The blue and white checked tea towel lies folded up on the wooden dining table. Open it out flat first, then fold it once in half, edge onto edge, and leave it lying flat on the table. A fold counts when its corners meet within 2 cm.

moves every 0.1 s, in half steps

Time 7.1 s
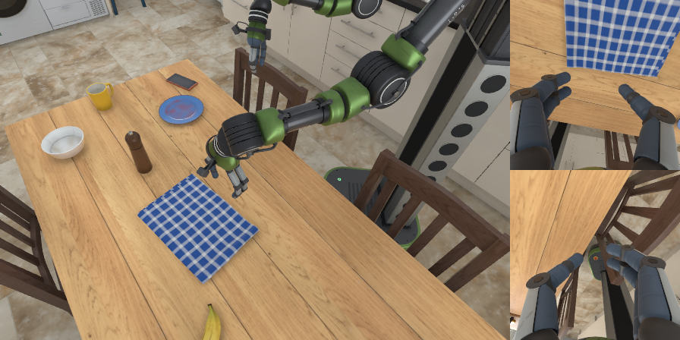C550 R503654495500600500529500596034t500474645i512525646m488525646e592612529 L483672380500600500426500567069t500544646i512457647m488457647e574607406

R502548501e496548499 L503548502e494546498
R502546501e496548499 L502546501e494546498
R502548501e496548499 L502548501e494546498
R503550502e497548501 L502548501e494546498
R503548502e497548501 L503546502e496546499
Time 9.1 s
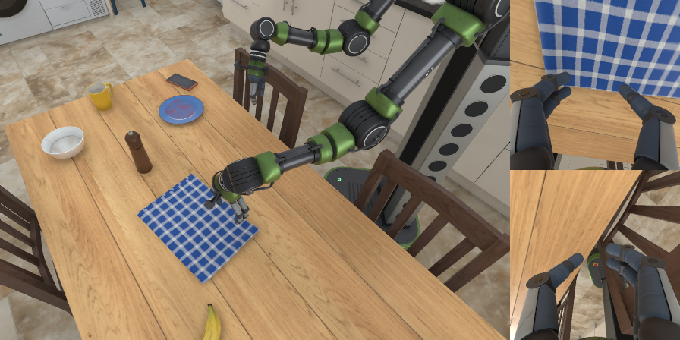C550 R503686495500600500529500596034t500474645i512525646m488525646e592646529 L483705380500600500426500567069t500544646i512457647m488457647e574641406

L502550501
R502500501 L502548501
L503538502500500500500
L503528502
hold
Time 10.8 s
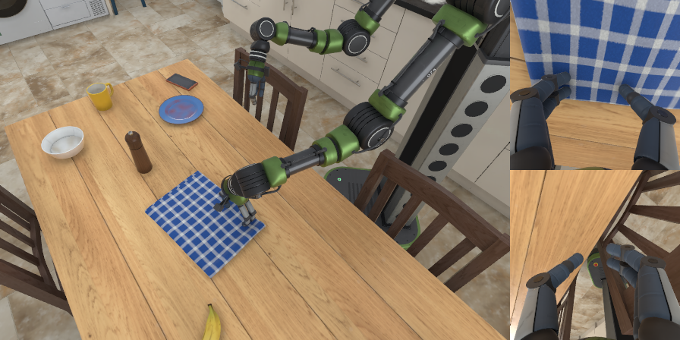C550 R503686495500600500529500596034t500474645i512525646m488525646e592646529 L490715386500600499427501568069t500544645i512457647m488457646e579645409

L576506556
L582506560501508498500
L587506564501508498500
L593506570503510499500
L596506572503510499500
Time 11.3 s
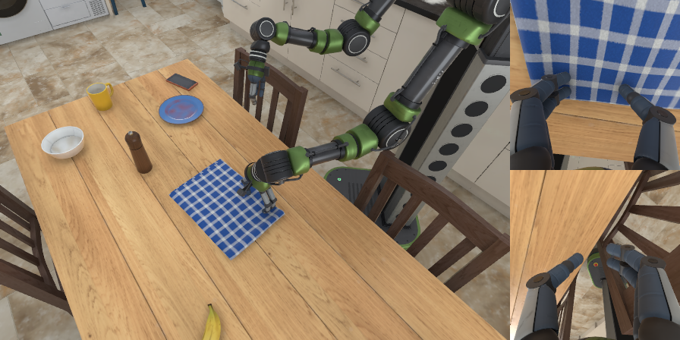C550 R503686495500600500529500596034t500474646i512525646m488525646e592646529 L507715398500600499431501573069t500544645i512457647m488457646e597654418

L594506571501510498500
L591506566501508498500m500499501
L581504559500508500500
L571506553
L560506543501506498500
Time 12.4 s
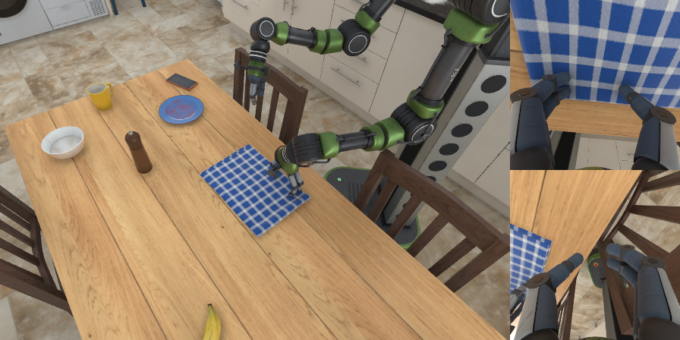C550 R503686495500600500529500596034t500474645i512525646m488525646e592646529 L528715414501600499437501577069t500544645i512457647m488457647e620659429

L505480503t500492500i500508500m500508500
L497458505t500488500i500512500m500512500
L462450510502490501500t500488500i500512500m500512500
L424456519500480500500t500488500i500512500m500512500
L393472526500472500500t500494499i500505499m500505499
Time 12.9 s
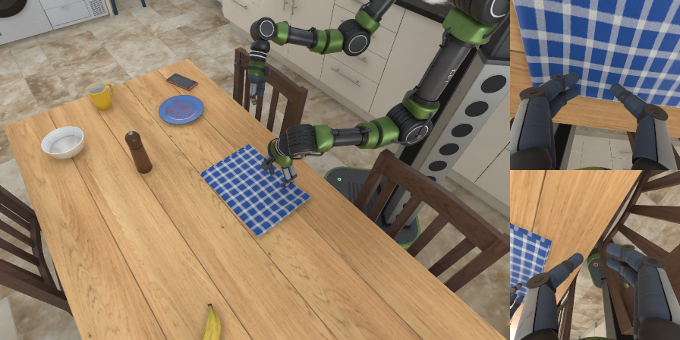C550 R503686495500600500529500596034t500474645i512525646m488525646e592646529 L520708416501600499431501573042t500530646i512470647m488470647e616659428

L376486530499468502500t500483495i500514497m500514497
L371494531499468502500t500498500i500502500m500502500
L371494531499466502500t500489497i500509498m500509498
L372494532501468503500t500505502i500498501m500498501
L378494531501468503500
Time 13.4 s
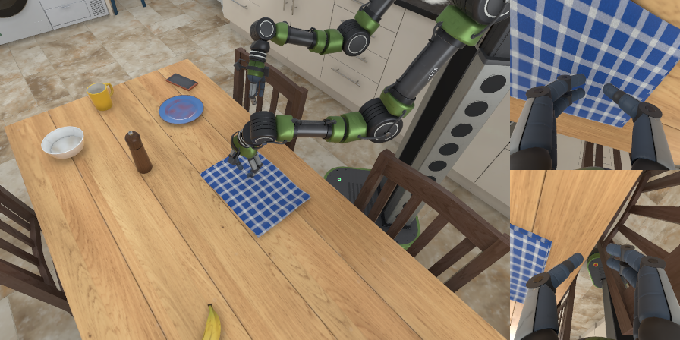C550 R503686495500600500529500596034t500474645i512525646m488525646e592646529 L491707423501600499416502554026t500521644i512478645m488478645e594654426

L387496528501472503500t500506502
L399496524499474502500i500498501m500498501
L416496521499478502500
L433494517499482502500
L449496514499486502500
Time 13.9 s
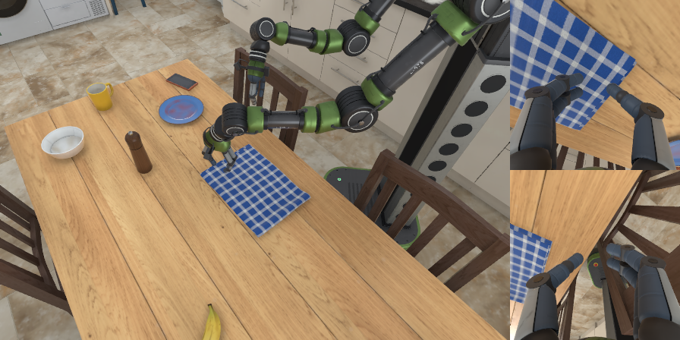C550 R503686495500600500529500596034t500474645i512525646m488525646e592646529 L471706428502600499408502538033t500526645i512475647m488475647e575645427

L463496511499490502500
L478496507
hold
hold
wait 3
L502500501
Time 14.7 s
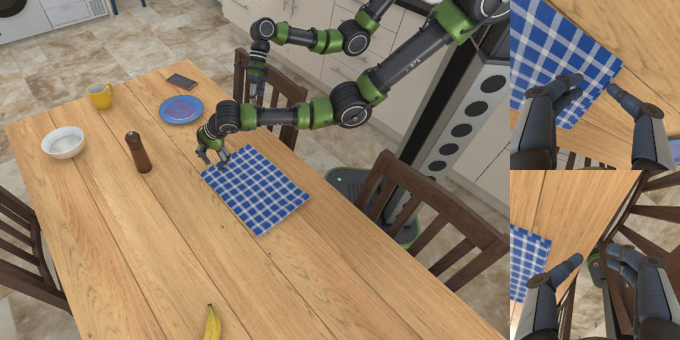C550 R503686495500600500529500596034t500474646i512525646m488525646e592646529 L467706429501600499406501535033t500526645i512475647m488475647e570642427

L501500498
hold
hold
hold
L496510488500496500500
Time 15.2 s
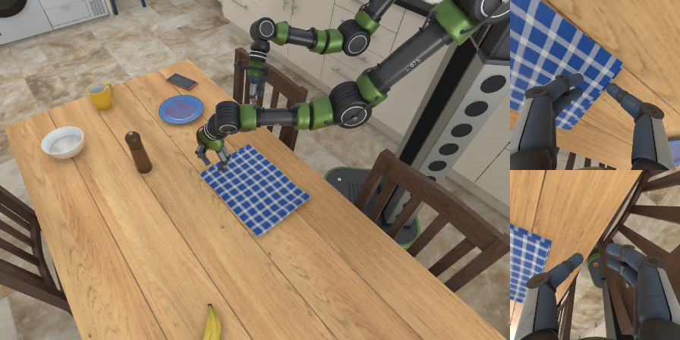C550 R503686495500600500529500596034t500474646i512525646m488525646e592646529 L467706428501600499406501535033t500526645i512475647m488475647e570641427

L490524476500494500500
L489536473500494500500
L491540482502496501500
L497534491
L501526496
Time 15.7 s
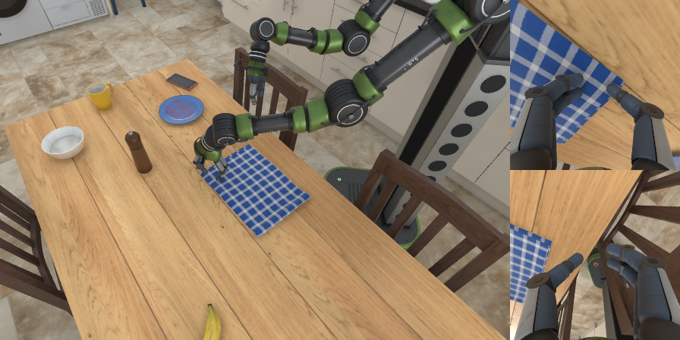C550 R503687495500600500529500596034t500474646i512525646m488525646e592646529 L465714424501600500405501532033t500526645i512475647m488475647e566638425

L503514499
hold
Lt500501501
hold
hold
Lt500496501i500505500m500505500
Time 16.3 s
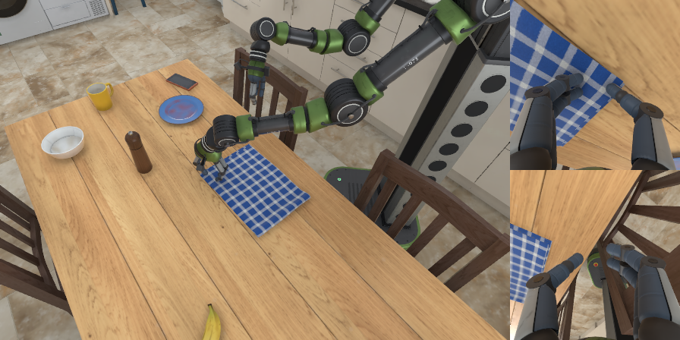C550 R503686495500600500529500596034t500474645i512525646m488525646e592646529 L465715424500600500405500532032t500525645i512475647m488475647e565638425

hold
Lt500495500i500505500m500505500
Lt500494500i500505500m500505500
Lt500494500i500505500m500505500
Lt500495500i500505500m500505500
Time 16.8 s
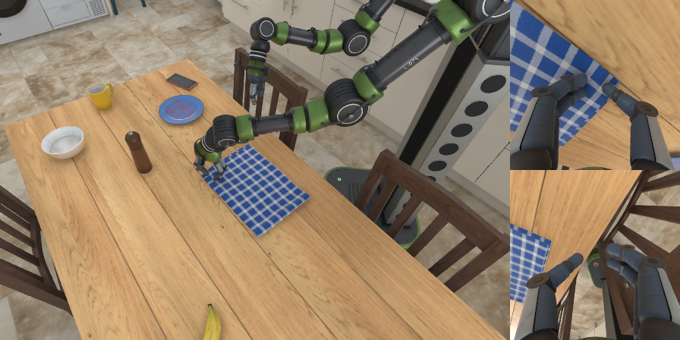C550 R503686495500600500529500596034t500474646i512525646m488525646e592646529 L464715424500600500405500532019t500519646i512482647m488482647e565638425

Lt500495500i500506500m500506500
Lt500495500i500506500m500506500
Lt500495500i500506500m500506500
Lt500495500i500506500m500506500
Lt500495500i500506500m500507500
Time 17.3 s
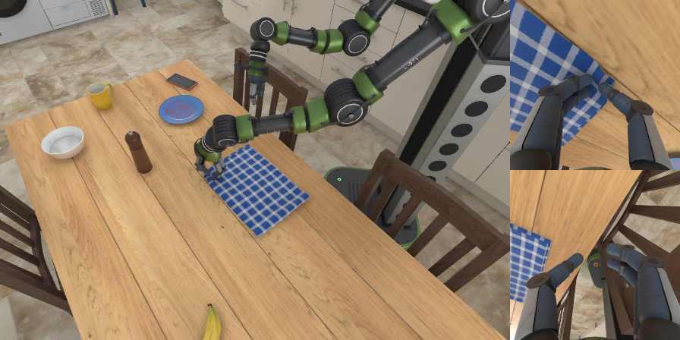C550 R503686495500600500529500596034t500474645i512525646m488525646e592646529 L464715424500600500405500532007t500513646i512489647m488487648e565638425

L504504501t500495500i500506499m500507499
Lt500495500i500506499m500508499
Lt500499500i500506500m500508499
Lt500501500i500505500
Li500506500m500506500
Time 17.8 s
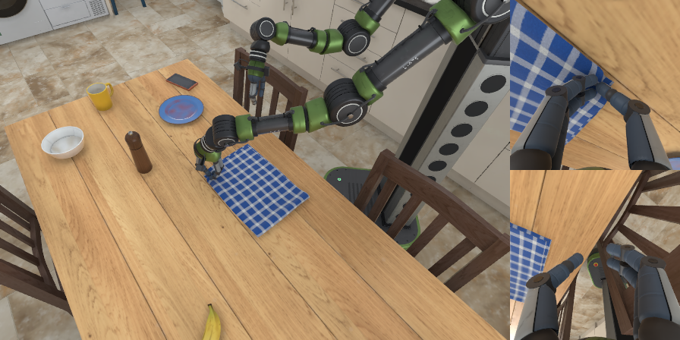C550 R503686495500600500529500596034t500474646i512525646m488525646e592646529 L464715424500600500405500532000t500511646i512496647m488497647e565638425

Lt500494498i500504498m500503498
L506506502t500486494i500509495m500509495
Lt500479490i500514492m500514492
Lt500480489i500514492m500514492
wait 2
L506486502t500484491
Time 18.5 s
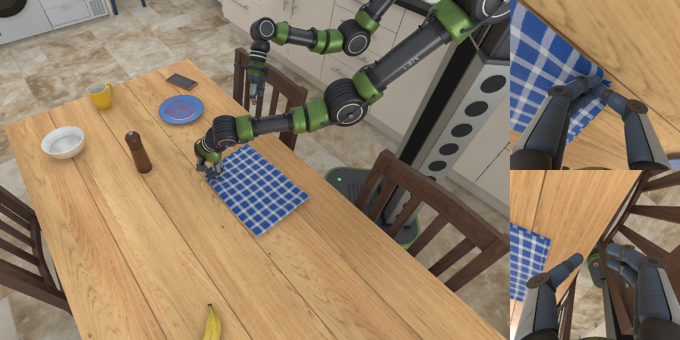C550 R503686495500600500529500596034t500474645i512525646m488525646e592646529 L465715424501600500405501532000t500504643i512500645m488499645e565638425

L509474501
L516460501
L523452501
L531450501
L532454500
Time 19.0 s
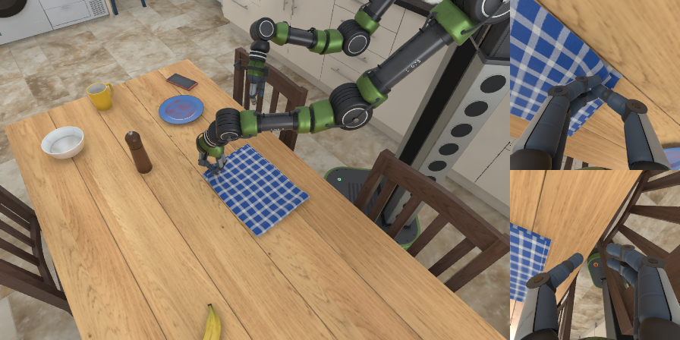C550 R503686495500600500529500596034t500474646i512525646m488525646e592646529 L468708424501600500405501532000t500504643i512500645m488500645e570642425

L532460500
L529466500
L519476501
L512488501
hold
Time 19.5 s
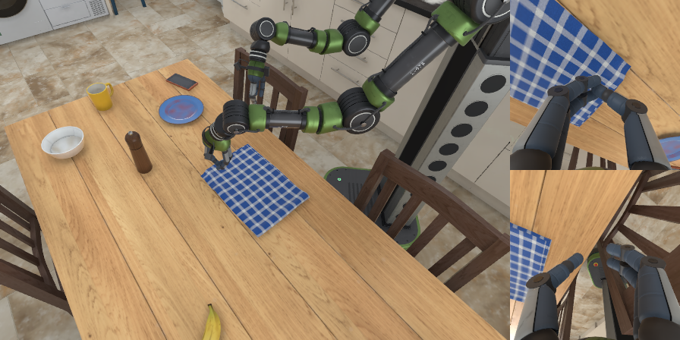C550 R503686495500600500529500596034t500474646i512525646m488525646e592646529 L473701423501600500405501532000t500504643i512500645m488500645e576646426

Lt500487493i500510494m500511494
Lt500493496i500505497m500505497
Lt500497499i500502499m500502499
L501500503498508499500t500503500i500496500m500496500
L499502504497516501500t500514502i500484502m500484502
L498502506498528503500t500522502i500483501m500483501
L500504507498536503500i500479502m500479502
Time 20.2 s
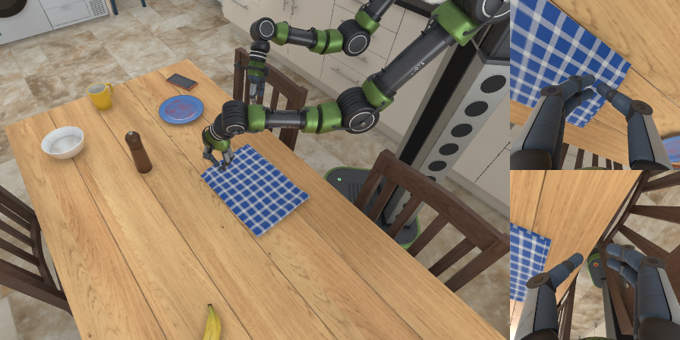C550 R503686495500600500529500596034t500474645i512525646m488525646e592646529 L473702424501600499408501540009t500515645i512488646m488488646e575645426

L498506506498540503500i500486500m500486500
L500506507497542501500i500491500m500491500
L497506508499544502500
L500506507499544502500t500499500i500499500m500499500
L497506508498544503500t500499500
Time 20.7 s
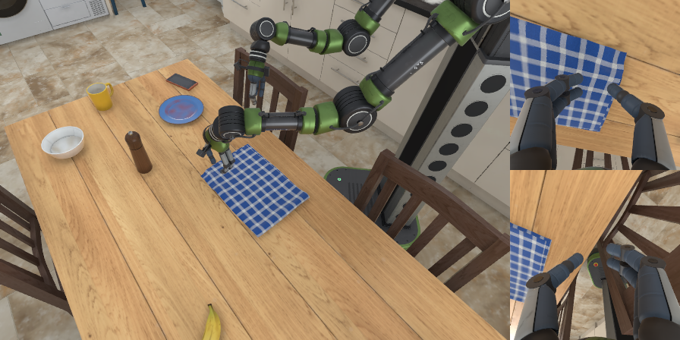C550 R503686495500600500529500596034t500474645i512525646m488525646e592646529 L472704425498600497425501567035t500527645i512475647m488474647e572643424

L498506506498544503500
L500508507496544502500
L500506507498544503500
L499506509498544503500
L499506509498544503500
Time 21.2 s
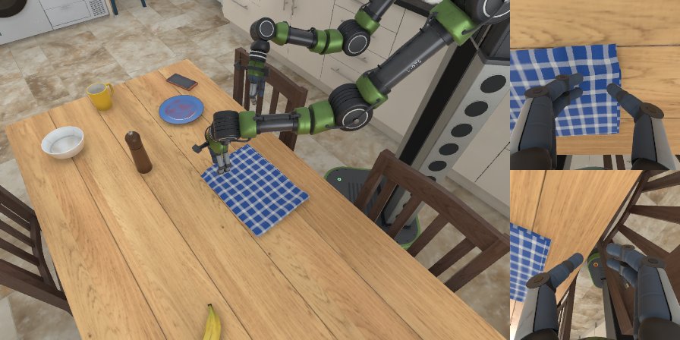C550 R503686495500600500529500596034t500474646i512525646m488525646e592646529 L471706426495600496451501587034t500526645i512475647m488475647e568640423

L499506509496544502500
L498506506497544501500
L500506507497544501500
L498504506499542502500
L500504507498538503500
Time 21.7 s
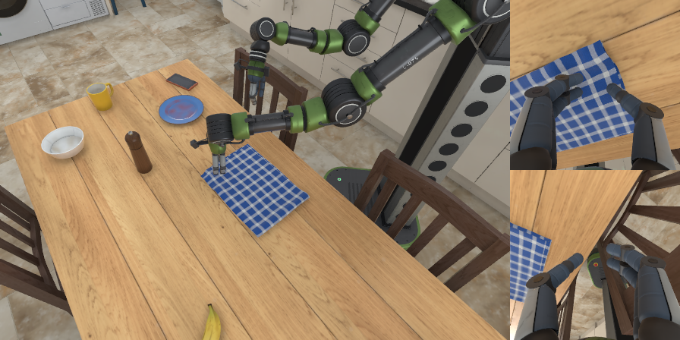C550 R503687495500600500529500596034t500474645i512525646m488525646e592646529 L470708428492600496483503598034t500526645i512475647m488475647e562635423

L500504507498534503500
L501502506497528501500
L499502504497524501500
L502502504500520500500
L502500504499516502500
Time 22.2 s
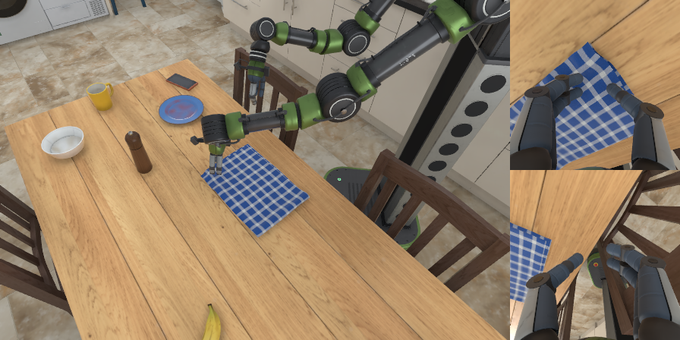C550 R503686495500600500529500596034t500474646i512525646m488525646e592646529 L469709429490599496504504600034t500526645i512475647m488475647e558631423

L503498502500510500500
hold
L502496501500502500500
hold
hold
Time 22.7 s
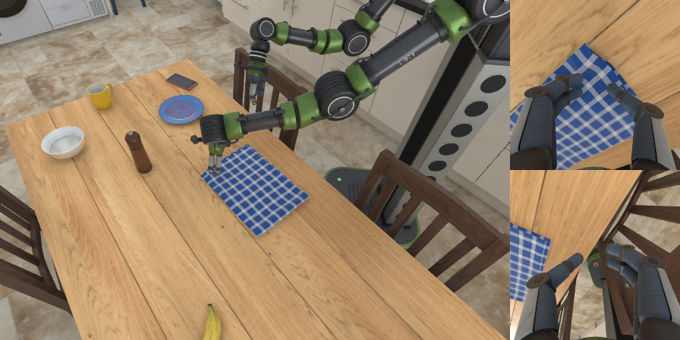C550 R503686495500600500529500596034t500474645i512525646m488525646e592646529 L469709429490599497509504599034t500526645i512475647m488475647e557630422

L499504502498500506500
L493512503498500511500
L493522503498500511500
L496528502
L502528501
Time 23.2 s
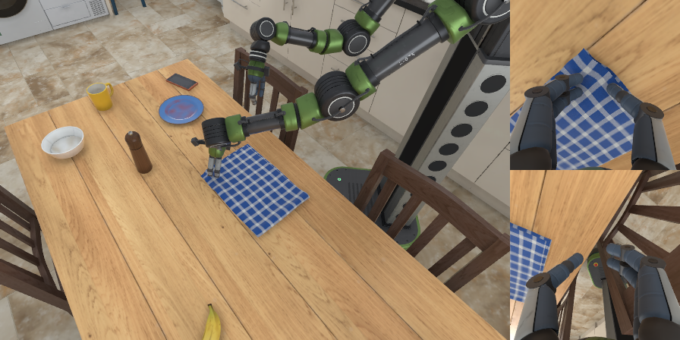C550 R503686495500600500529500596034t500474646i512525646m488525646e592646529 L468713429485599496509506599034t500526645i512475647m488475647e557630423

L502522501
hold
L504508501
Lt500501501
Lt500502501
hold
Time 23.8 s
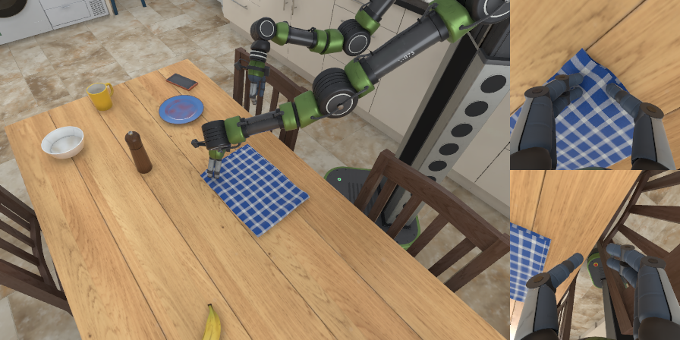C550 R503686495500600500529500596034t500474645i512525646m488525646e592646529 L467715429484599497509505599033t500525645i512475647m488475647e555628422

Lt500498501i500504500m500504500
L506504499t500497501i500505500m500505500
Lt500496501i500505500m500505500
L506504499t500496500i500505500m500505500
Lt500495500i500505500m500505500
Lt500495500i500505500m500505500
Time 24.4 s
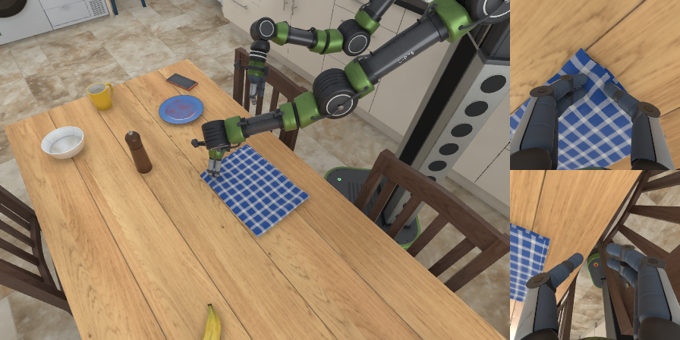C550 R503686495500600500529500596034t500474645i512525646m488525646e592646529 L467715429484599497509505599023t500521645i512481647m488480647e556629422

L506504499t500495500i500505500m500505500
Lt500495500i500505500m500506500
Lt500495500i500505500m500506500
Li500505500m500506500
Lt500496500i500506500m500507499
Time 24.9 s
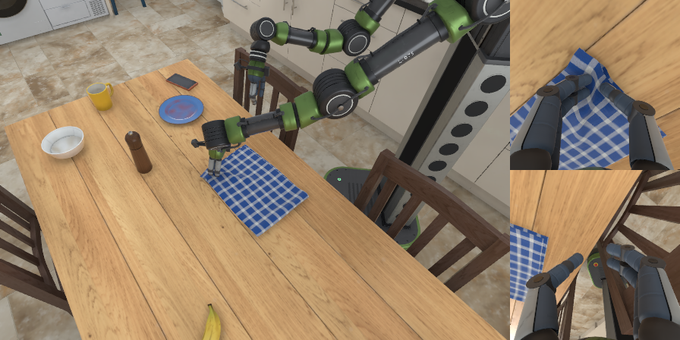C550 R503686495500600500529500596034t500474645i512525646m488525646e592646529 L467715429484599496509505599011t500515645i512488647m488486647e556629423

Lt500495500i500506500m500507499
Li500506499m500507499
Lt500495500i500506499
Lt500495500i500506500m500506500
L504504501t500495500m500506500
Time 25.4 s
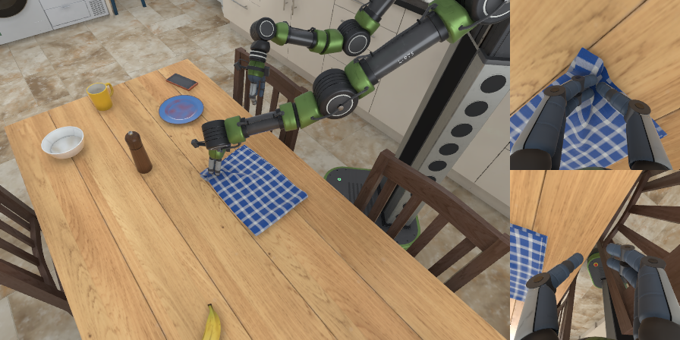C550 R503686495500600500529500596034t500474646i512525646m488525646e592646529 L467715429484599496509505599000t500510646i512495647m488492647e556629423

Lt500495500i500505500m500506500
Lt500494499m500501499
Lt500497499i500503499m500503499
Lt500490495i500509496m500510496
L506504502t500483491i500515492m500516493
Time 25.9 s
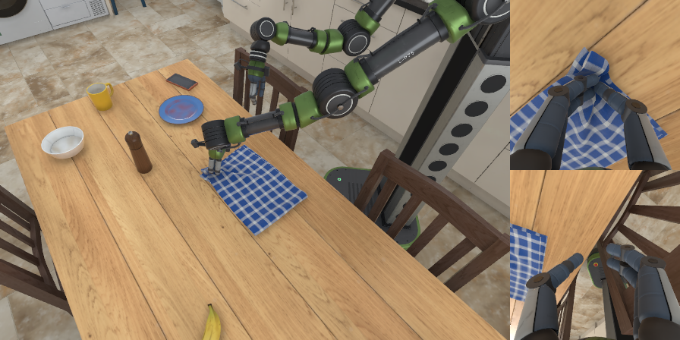C550 R503686495500600500529500596034t500474646i512525646m488525646e592646529 L467715429484599496509506599000t500506645i512497648m488495647e555628423

Lt500478488i500519490m500519491
hold
Lt500481489
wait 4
L506490502
L508482503
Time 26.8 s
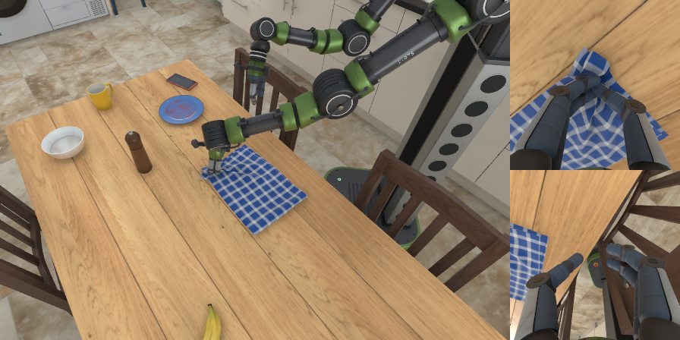C550 R503686495500600500529500596034t500474645i512525646m488525646e592646529 L468715429485599496509506599000t500504645i512499647m488497646e556629423

L512468501
L516458501
L520454499
L523456501
L524462500
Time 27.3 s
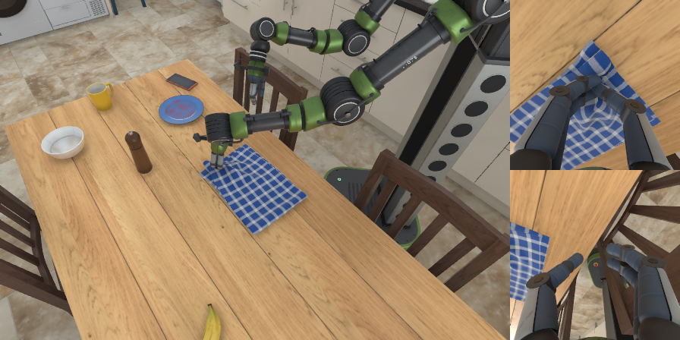C550 R503686495500600500529500596034t500474646i512525646m488525646e592646529 L470707429484599496509506599000t500504645i512499647m488498646e563636423

L522466500
L514478500
L509488501
hold
hold
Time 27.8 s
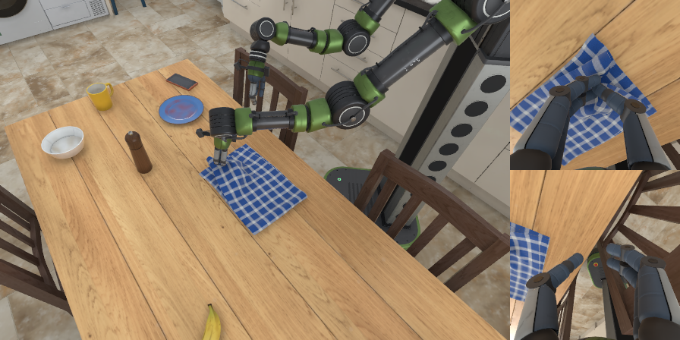C550 R503686495500600500529500596034t500474646i512525646m488525646e592646529 L473703429485599496509506599000t500504645i512499647m488498646e566639423

hold
L519492501500498500500
L539484500501496498500
L566476499502492497500
L585470499502490497500
L602466499503488495500
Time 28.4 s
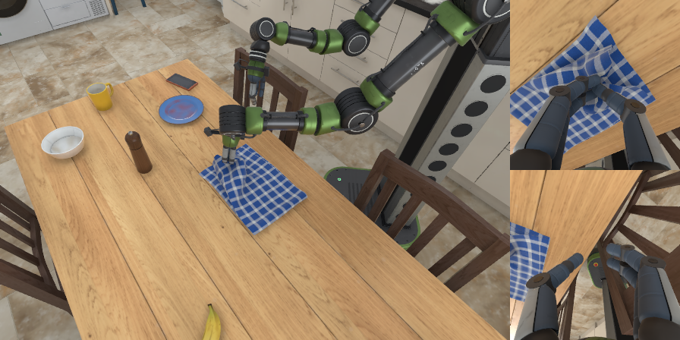C550 R503686495500600500529500596034t500474646i512525646m488525646e592646529 L482699428486599496505504600000t500504645i512499647m488498646e575645424

L611462500503486495500
L616460499504486493500
L619462496504486493500
L620470490506484494500
L622478481505484496500
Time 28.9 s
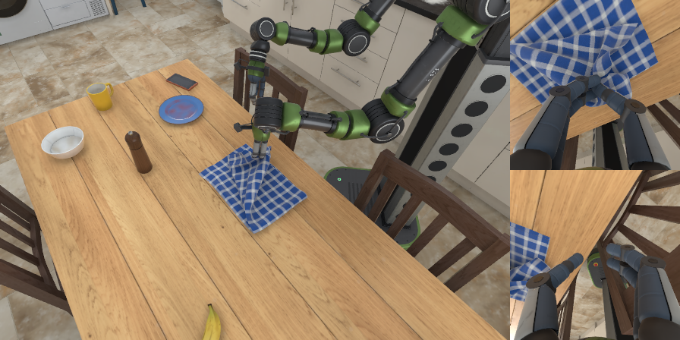C550 R503686495500600500529500596034t500474645i512525646m488525646e592646529 L507692427490599498495501600000t500504645i512499647m488498646e597655425

L621490471505480496500
L618500461504480498500
L615510455504478498500
L613514451504478501500
L611516450504478501500
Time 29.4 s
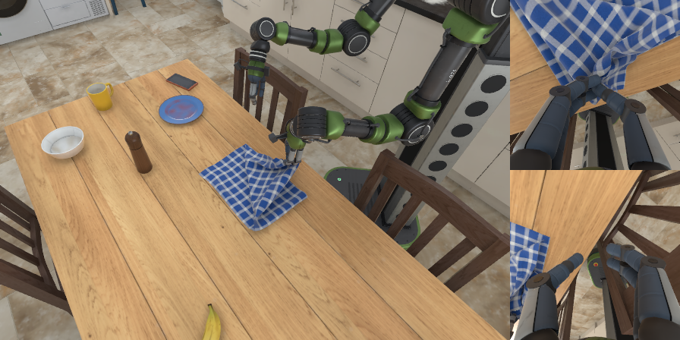C550 R503686495500600500529500596034t500474646i512525646m488525646e592646529 L532692418491600501479497598000t500504645i512500647m488498646e620659428

L611518447503478499500
L605518441498482499500
L601520433493486500500
L590522421483492500500t500483490
L581524412474500499500
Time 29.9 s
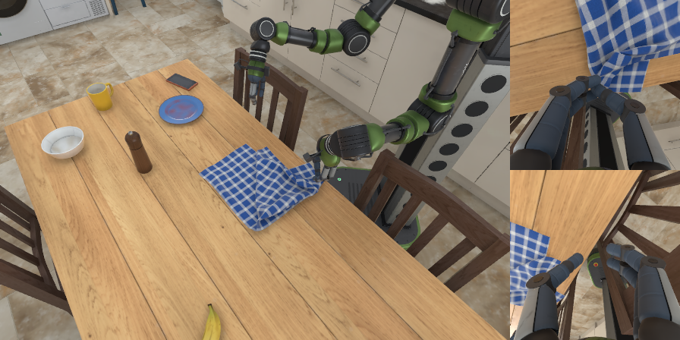C550 R503686495500600500529500596034t500474646i512525646m488525646e592646529 L553696406490599499467497595000t500503644i512500646m488499645e635659438

L573524407468504498500
L568524403468506498500t500496499i500502498m500503499
L559524398466508496500
L552524395468510498500
L538522390471516497500t500497499i500502498m500502499
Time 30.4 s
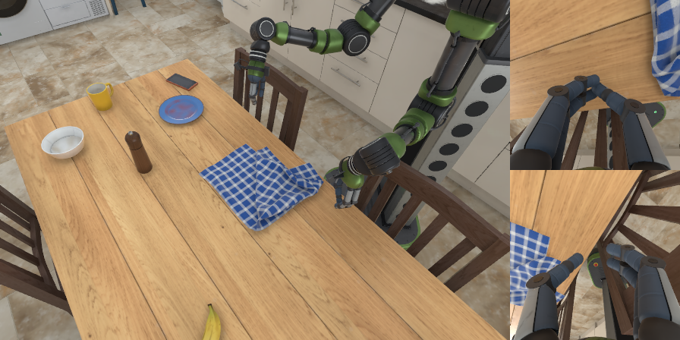C550 R503686495500600500529500596034t500474645i512525646m488525646e592646529 L568702382490596476471520594000t500504645i512498647m488498646e636658443

L525520384473524496500t500499499i500501499m500501499
L511518380475530498500t500501500i500499500m500499500
L502518379478534497500t500502500
L494518380479534498500t500501500
L489516381479534498500t500500499i500501499m500501499
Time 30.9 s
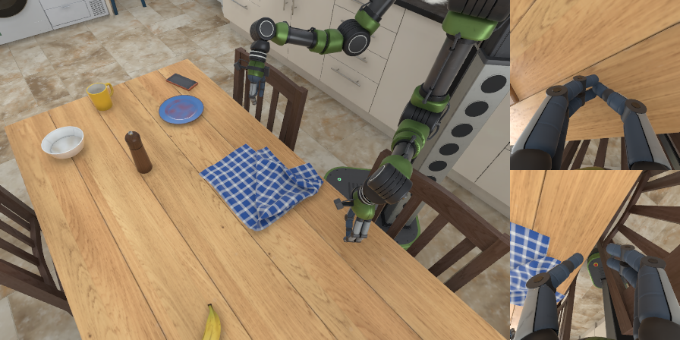C550 R503686495500600500529500596034t500474646i512525646m488525646e592646529 L571706356484591462491537593000t500505645i512497647m488496646e627659433

L480514383487532498500t500499499
L471512386493532496500m500502499
L465510394501530496500t500498500
L462510407503526495500
L464506420503522495500m500501500
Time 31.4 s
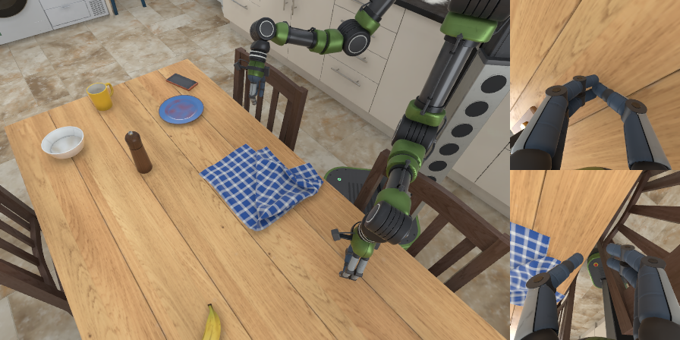C550 R503686494500600500529500596034t500474646i512525646m488525646e592646529 L564710332477590463514541590000t500504644i512497646m488497646e616657413

L468504433502520497500t500499500
L475502444502516497500
L480502458501512498500
L491500474
L497500491500504500500
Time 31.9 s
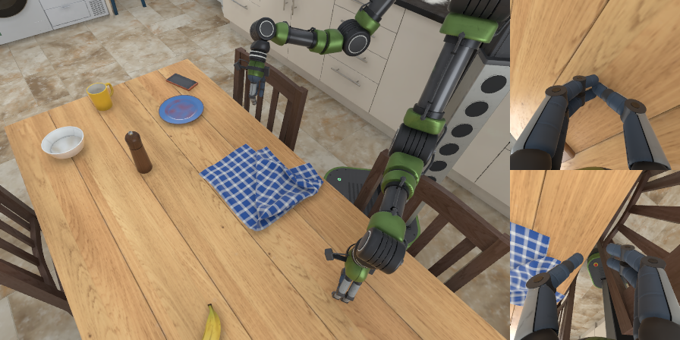C550 R503686494500600500529500596034t500474645i512525646m488525646e592646529 L558711320475591467525539589000t500504645i512496646m488496646e608653399

L501498498
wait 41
Lt500500499
hold
hold
Lt500499500
L501498503502496501500t500501501i500499500m500499500
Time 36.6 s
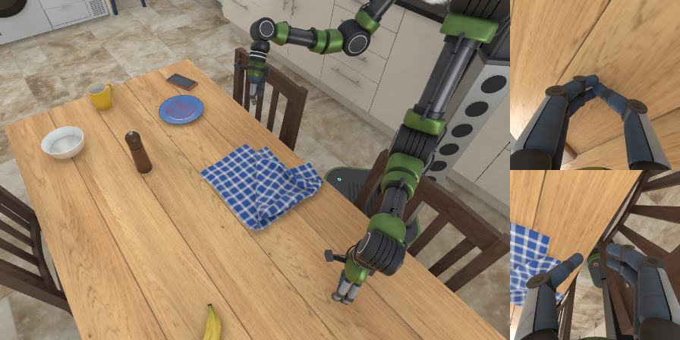C550 R503686495500600500529500596034t500474646i512525646m488525646e592646529 L558711320475591468526539589000t500505644i512497646m488497646e608652398

L499496504505488503500t500511502i500489501m500489501
L500492507509480504500t500521501i500483500m500480500
L499488509514472507500t500523500i500478500m500478500
L498486511516466508500t500516500i500482500m500483500
L497486512519464508500i500489500
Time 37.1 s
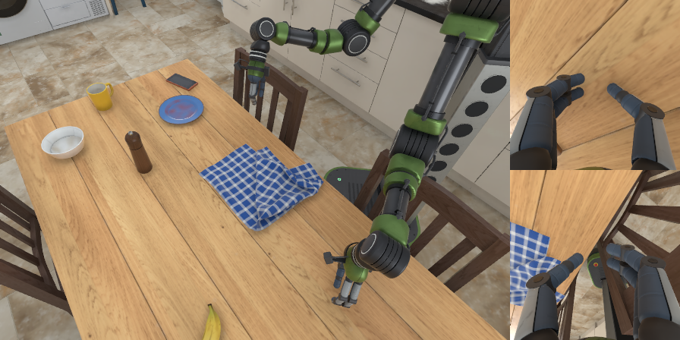C550 R503686494500600500529500596034t500474646i512525646m488525646e592646529 L557709321477593471507531595035t500528645i512475646m488475647e608652398

L495486514520462509500
L497486512520462509500
L497486512519460511500
L497486512519460511500
L498486513519462511500
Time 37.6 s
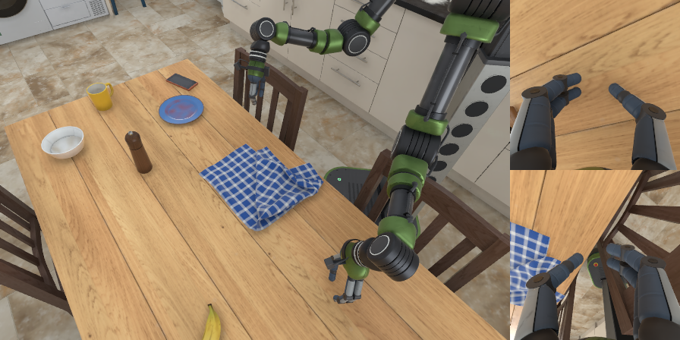C550 R503686494500600500529500596034t500474645i512525646m488525646e592646529 L556707323478595478480518596039t500529646i512472646m488472647e609652397

L497486515520462509500
L495484518520462509500
L491480528519462511500
L481474550514470507500
L468470580
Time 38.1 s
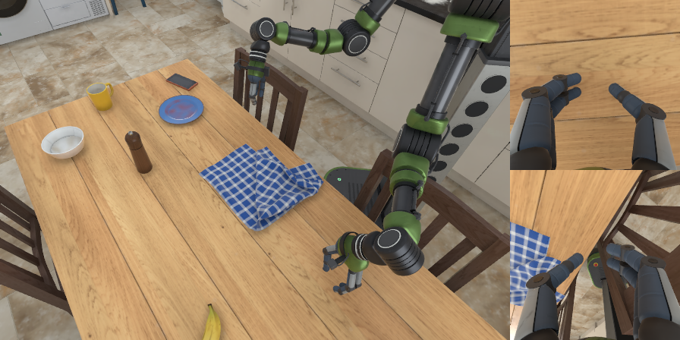C550 R503686494500600500529500596034t500474645i512525646m488525646e592646529 L553703330477596486452501588039t500529646i512472646m488472647e611654400

L457470603
L452478617503500499500
L450484621503502499500
L450490621504504498500
L449492618503502495500
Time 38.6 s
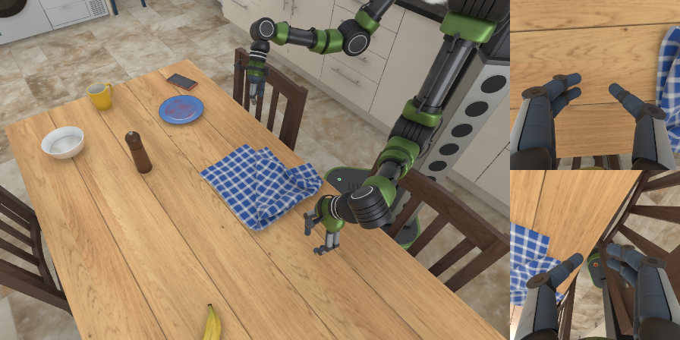C550 R503687495500600500529500596034t500474645i512525646m488525646e592646529 L543699355478597488452500588039t500529646i512472646m488472647e614658415

L449492618504502493500
L448492619504502493500
L450492621504504493500
L450492621504502493500
L450494621506502492500
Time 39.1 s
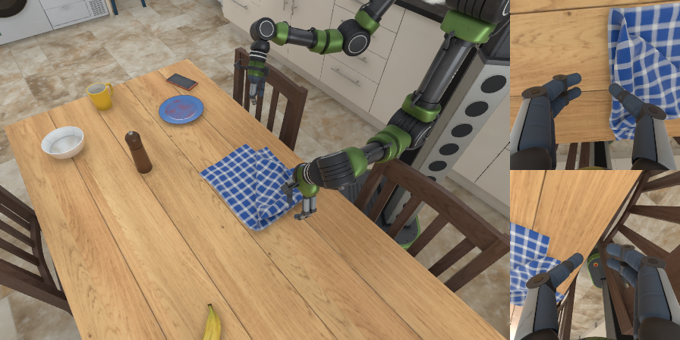C550 R503686495500600500529500596034t500474646i512525646m488525646e592646529 L531698382484598490453501588039t500529646i512472646m488472647e616659423

L450494621507502493500
L449492618506502494500
L451494619504502493500
L454498621504500493500
L459504625507500490500
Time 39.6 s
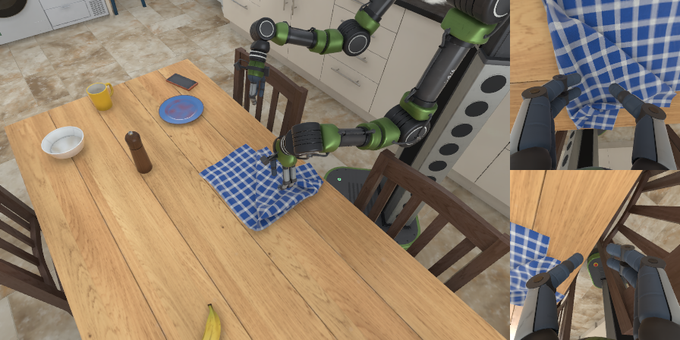C550 R503686495500600500529500596034t500474645i512525646m488525646e592646529 L521697405490599494454501589039t500529646i512472646m488472647e614659426

L466510625509498487500
L474514625510496485500
L481520620510496485500
L487524612506494487500
L494524602505492489500
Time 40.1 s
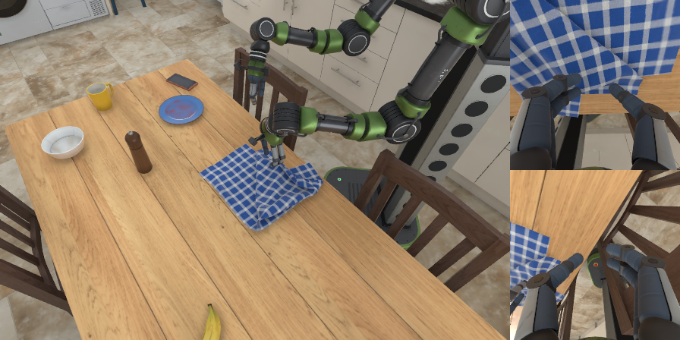C550 R503687495500600500529500596034t500474645i512525646m488525646e592646529 L516702434502600499451502587039t500529646i512472646m488472647e609658428

L497522590504492491500
L499520577503492492500
L498516564
L499514552502496497500
L500508536
